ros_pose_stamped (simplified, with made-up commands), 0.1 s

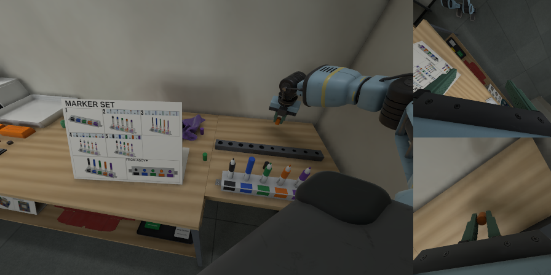R 525 -650 85, 14 -23 -96, -86 -51 0, 19. L 464 374 490, 0 0 -100, 0 100 0, 110. Base. Head -31 42. Camera 183 -43 524, 63 -38 -67, -51 -86 0
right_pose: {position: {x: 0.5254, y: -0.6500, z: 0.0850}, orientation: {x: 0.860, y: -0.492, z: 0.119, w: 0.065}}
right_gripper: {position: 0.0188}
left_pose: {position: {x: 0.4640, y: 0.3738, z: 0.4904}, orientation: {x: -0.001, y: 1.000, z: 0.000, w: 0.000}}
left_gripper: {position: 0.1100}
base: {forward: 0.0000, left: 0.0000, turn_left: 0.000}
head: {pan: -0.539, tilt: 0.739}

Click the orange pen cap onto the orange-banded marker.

right_pose: {position: {x: 0.5216, y: -0.6058, z: 0.1131}, orientation: {x: 0.860, y: -0.492, z: 0.116, w: 0.065}}
right_gripper: {position: 0.0000}
left_pose: {position: {x: 0.4643, y: 0.3737, z: 0.4903}, orientation: {x: -0.001, y: 1.000, z: 0.000, w: 0.000}}
